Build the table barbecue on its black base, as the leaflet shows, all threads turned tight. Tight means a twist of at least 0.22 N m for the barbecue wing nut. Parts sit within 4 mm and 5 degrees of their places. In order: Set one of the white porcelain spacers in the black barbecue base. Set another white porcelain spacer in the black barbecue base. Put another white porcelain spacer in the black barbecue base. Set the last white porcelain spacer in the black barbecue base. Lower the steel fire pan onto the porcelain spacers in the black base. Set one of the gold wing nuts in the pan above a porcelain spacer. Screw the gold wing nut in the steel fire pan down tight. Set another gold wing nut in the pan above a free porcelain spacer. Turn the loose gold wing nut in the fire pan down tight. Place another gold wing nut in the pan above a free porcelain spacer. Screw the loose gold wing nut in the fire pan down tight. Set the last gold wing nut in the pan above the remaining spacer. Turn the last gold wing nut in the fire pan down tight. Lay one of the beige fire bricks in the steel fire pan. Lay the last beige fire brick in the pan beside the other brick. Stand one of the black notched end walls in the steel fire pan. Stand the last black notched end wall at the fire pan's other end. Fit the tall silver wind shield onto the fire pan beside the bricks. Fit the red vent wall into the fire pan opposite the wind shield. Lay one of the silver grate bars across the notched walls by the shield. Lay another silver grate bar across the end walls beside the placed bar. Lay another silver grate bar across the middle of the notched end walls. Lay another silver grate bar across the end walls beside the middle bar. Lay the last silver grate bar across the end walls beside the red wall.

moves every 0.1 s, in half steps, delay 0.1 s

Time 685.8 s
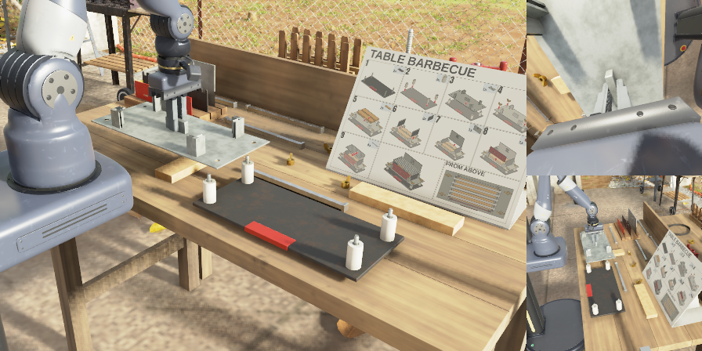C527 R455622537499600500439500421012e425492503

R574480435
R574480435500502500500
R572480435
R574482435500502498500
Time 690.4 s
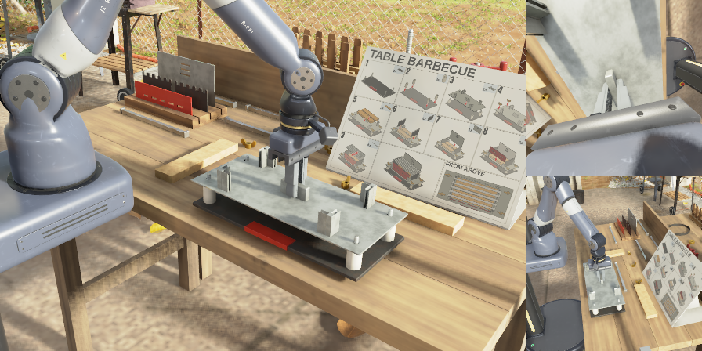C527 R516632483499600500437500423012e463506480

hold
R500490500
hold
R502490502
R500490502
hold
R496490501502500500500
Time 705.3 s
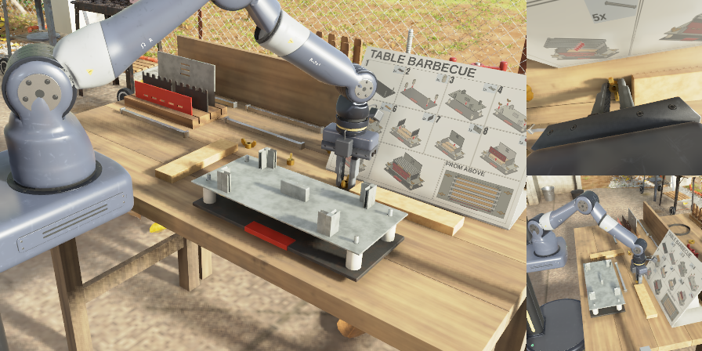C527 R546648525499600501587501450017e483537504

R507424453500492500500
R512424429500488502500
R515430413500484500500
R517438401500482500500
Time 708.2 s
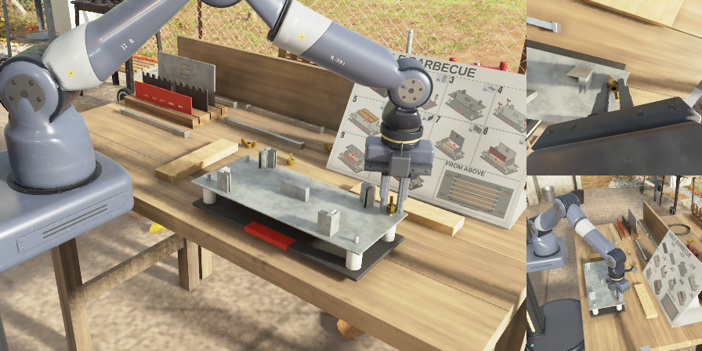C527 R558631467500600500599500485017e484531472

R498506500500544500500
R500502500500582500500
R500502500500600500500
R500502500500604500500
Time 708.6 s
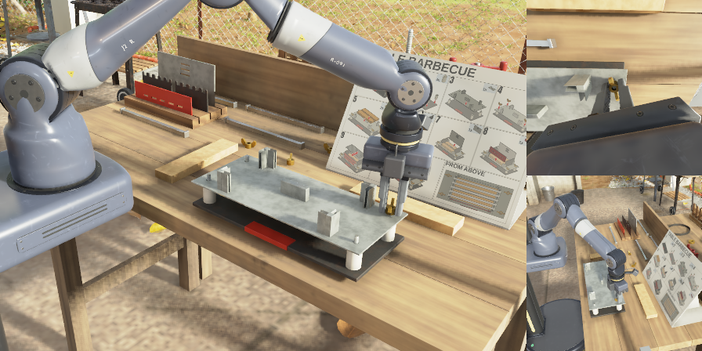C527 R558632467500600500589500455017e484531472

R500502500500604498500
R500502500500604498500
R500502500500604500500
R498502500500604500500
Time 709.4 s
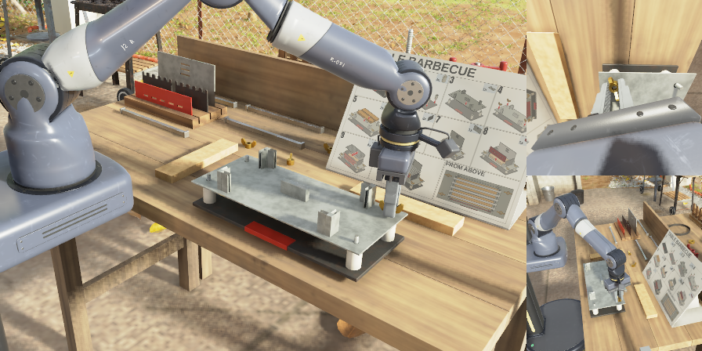C527 R558632467500600500454500411017e484531472

R498502500500604500500
R498502500500604500500
R498502500500604498500
R498502500500596498510
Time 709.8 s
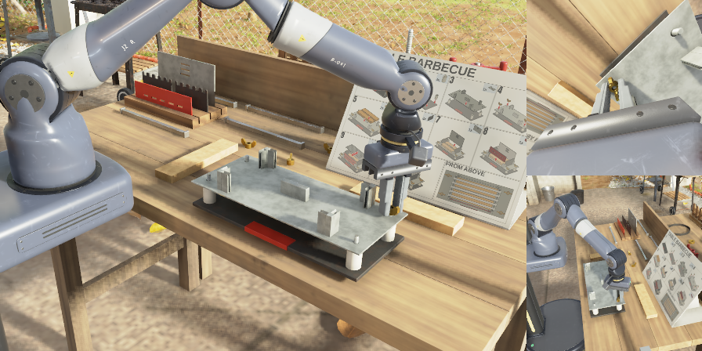C527 R558632467499600500405499470017e484531473

R498502500500560500508
hold
hold
R500492500
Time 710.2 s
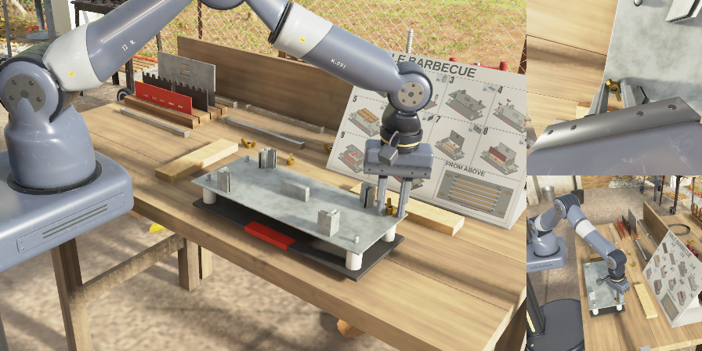C527 R558633467499600500401499515025e484531472

R500472500
R500454500
R506466499
R516488499500502500475
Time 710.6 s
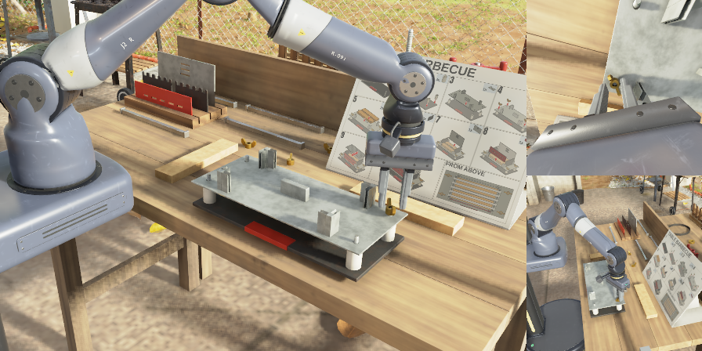C527 R558629467499600500401499515025e483529473

R521502506
R522500512
R512500511
hold
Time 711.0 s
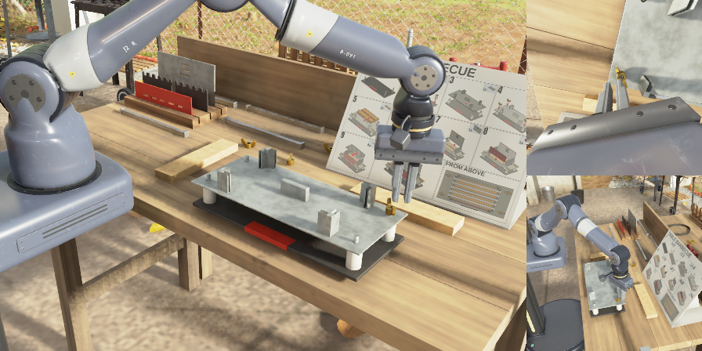C527 R563627468499600500401499516005e485533473

hold
hold
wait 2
R501508476
R499518455502500498500
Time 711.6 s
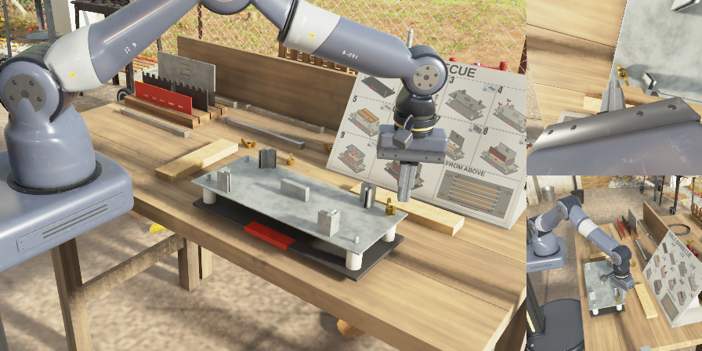C527 R563627468499600500401499516000e486533473

R478514457
R454502473
R445496498
R447498520
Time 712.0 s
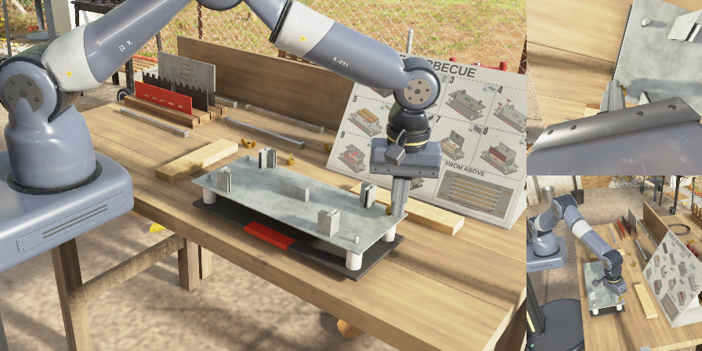C527 R558629461500600501401500516000e484531469

R463500542
R486498552
R514498552
R534498543
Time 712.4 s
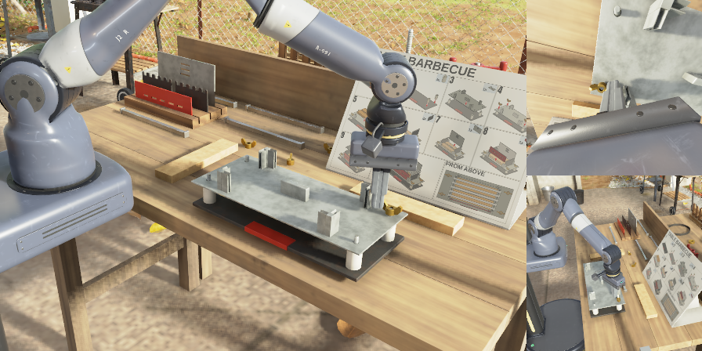C527 R552629469500600501401500516000e480525473

R549500522
R552500496
R545500470
R526500452
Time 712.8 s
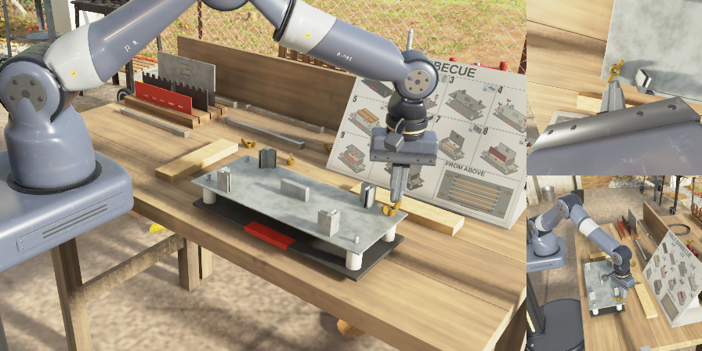C527 R561630473500600501401500516000e485532475

R501498445
R477498451
R456498465
R443498489
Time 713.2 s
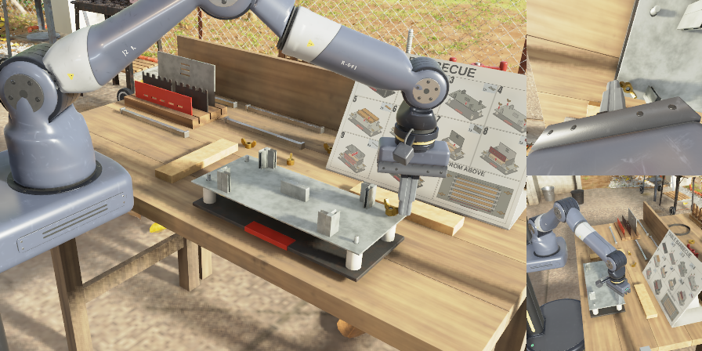C527 R561630462500600501401500516000e486534470

R446498514
R456498536
R482498551
R505498556
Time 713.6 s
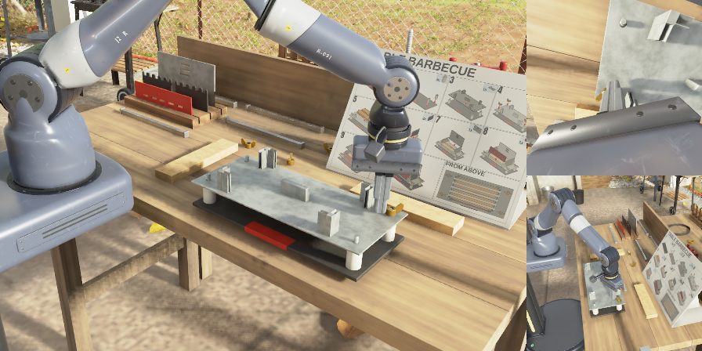C527 R551630466500600501401500516000e480525471

R528500546
R545500529
R553500500
R549498477
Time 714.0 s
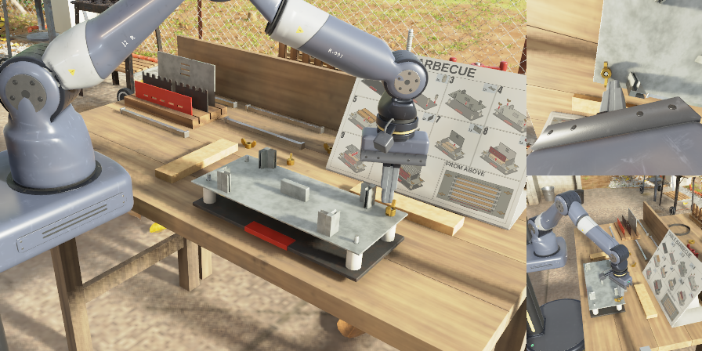C527 R559630474500600501401499516000e483529476

R531498457
R509500445
R482500448
R461498460
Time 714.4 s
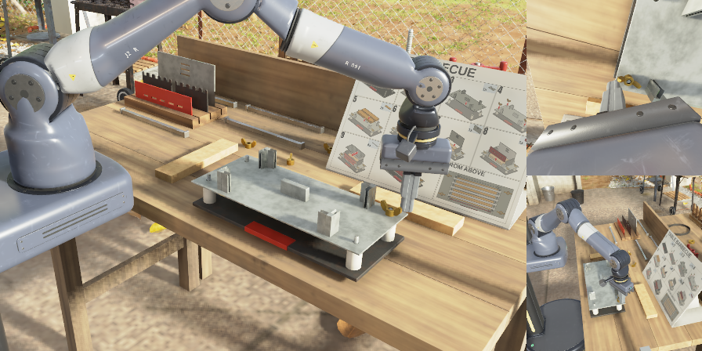C527 R564630464500600501401500516000e487536472

R448498486
R444498507
R453498532
R472498550
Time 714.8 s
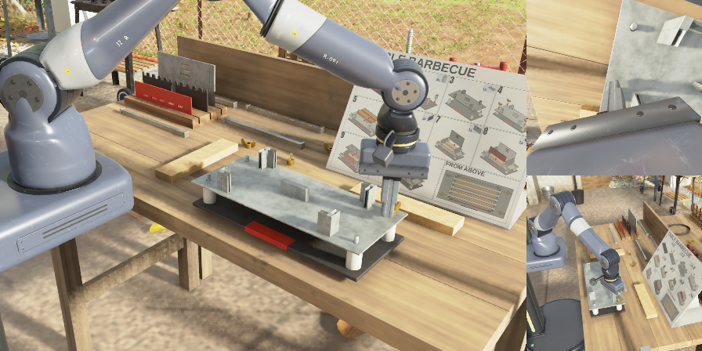C527 R553630462500600501401500516000e482528469

R499500555
R523498549
R541498532
R551500510
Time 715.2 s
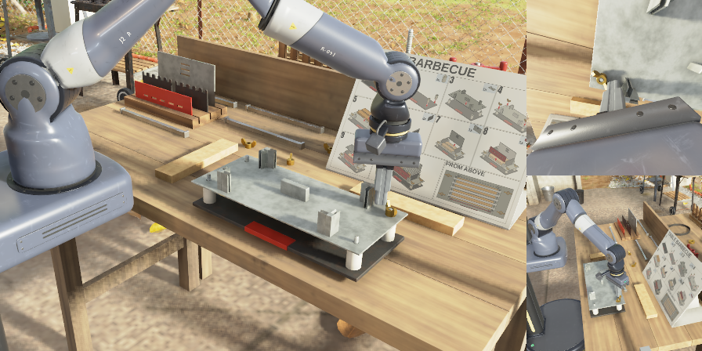C527 R555630473500600501401500516000e481526475

R550500483
R540500463
R514500448
R490498445
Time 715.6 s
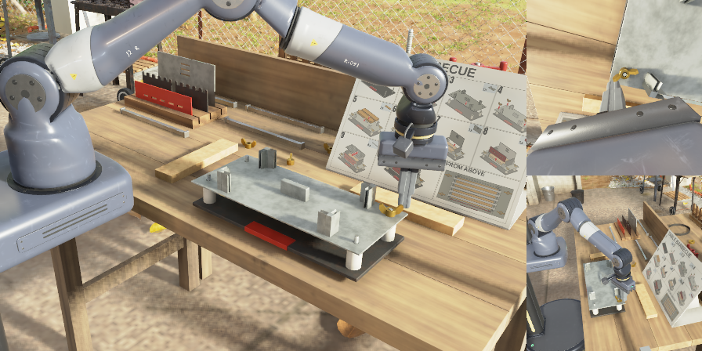C527 R564630468500600501401499516000e487536474

R466498455
R450498476
R443498501
R449498523
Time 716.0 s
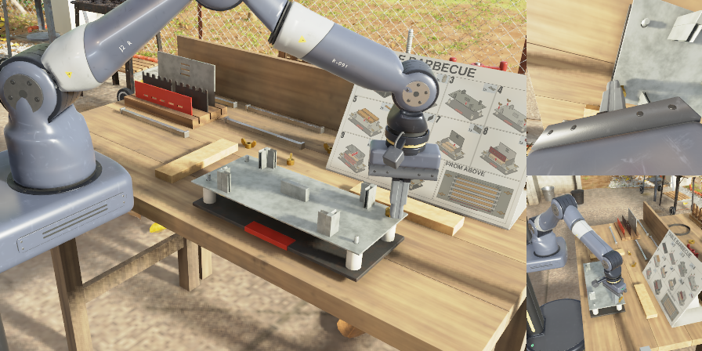C527 R559630461500600501401500516000e484531469

R474498542
R497498548
R504500533
hold
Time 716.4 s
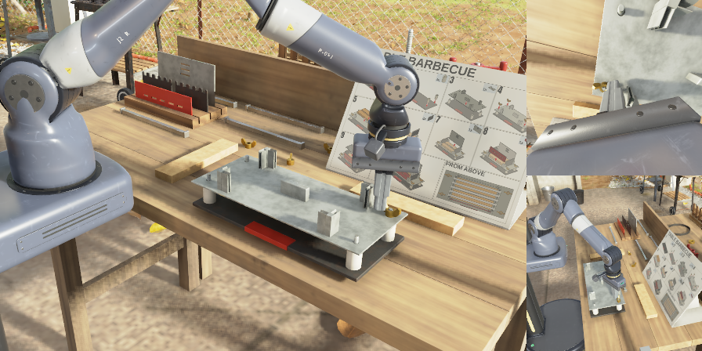C527 R553630468500600501401500516000e481526473

hold
hold
R500484500500500502500
R502472500
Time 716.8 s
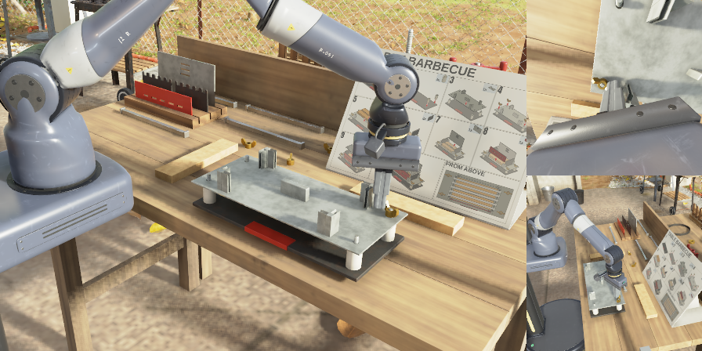C527 R553630469500600501401499516000e481526473

R516478493
R527490487500500500540
R523498488500500500540
R511500494500500500540
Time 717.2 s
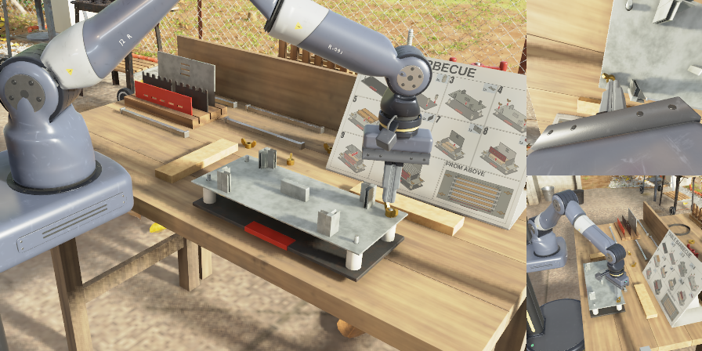C527 R557627468499600501401499516003e482528473

R503500496500500500538
hold
hold
hold
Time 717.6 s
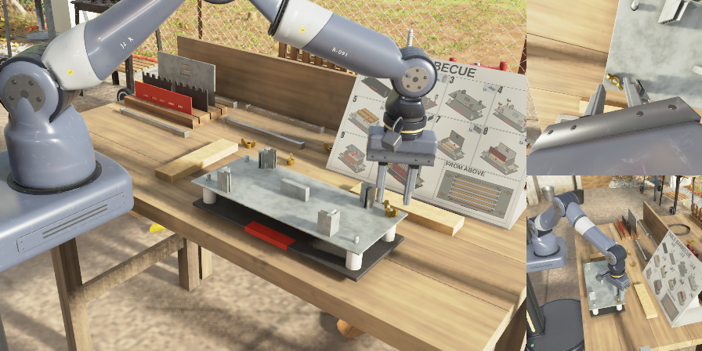C527 R558627467499600501401499516039e483529472

hold
hold
R498512502500508500500
R498526502500518498500
R498530502500518498500
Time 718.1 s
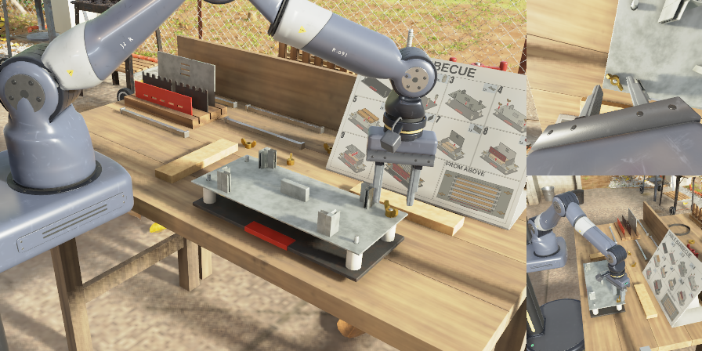C527 R558627467499600501401499516046e483530472

R496522499500516500500
R496512499
hold
hold
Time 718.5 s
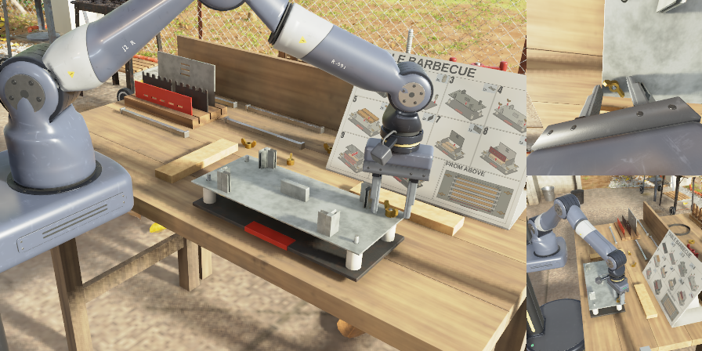C527 R558633467499600501404499529046e485532472

R500498500500500498460
R500498500500500498460
R498498500500500500460
R498498500500500500464
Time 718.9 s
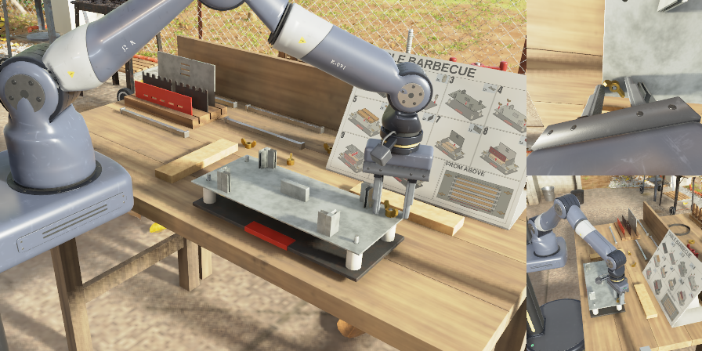C527 R558633467500600501404499529036e484532472

hold
hold
hold
hold
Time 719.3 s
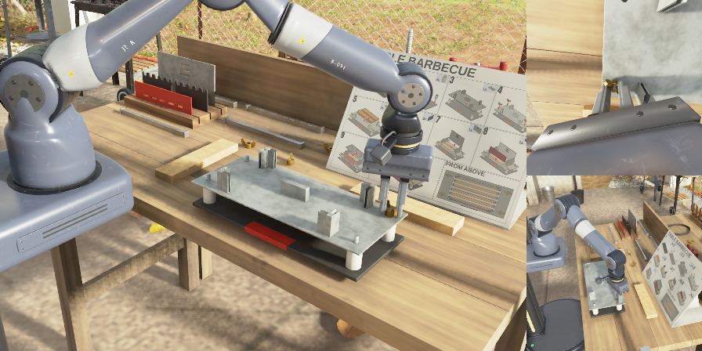C527 R558633467499600501404499529016e484532472

R500498500500524500500
R500498500500568500500
R498498500500596500500
R498498500500604500500
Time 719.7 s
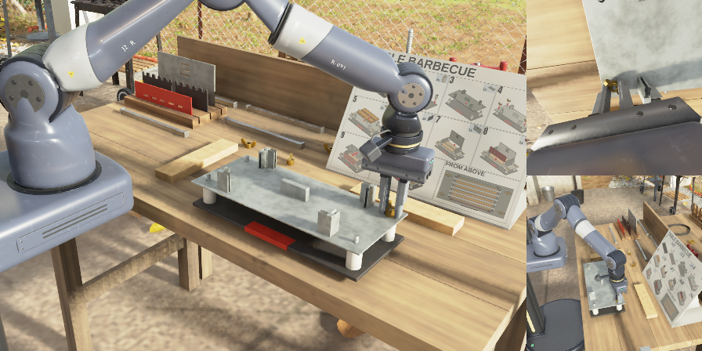C527 R558633467499600501419499559016e485532472

R498498500500582500500
R498498500500542500500
hold
hold
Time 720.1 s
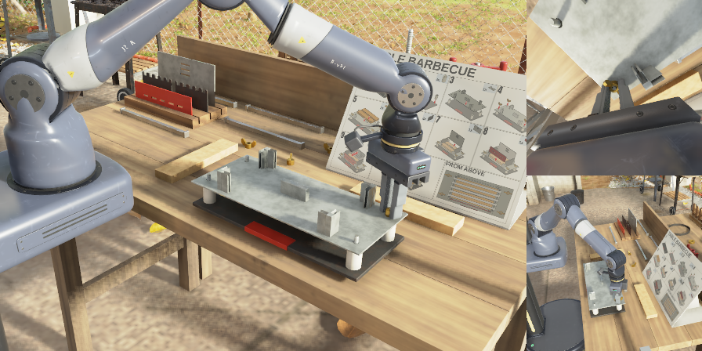C527 R558633467499600501453499588017e484532472

R500498500500504500523
hold
hold
hold
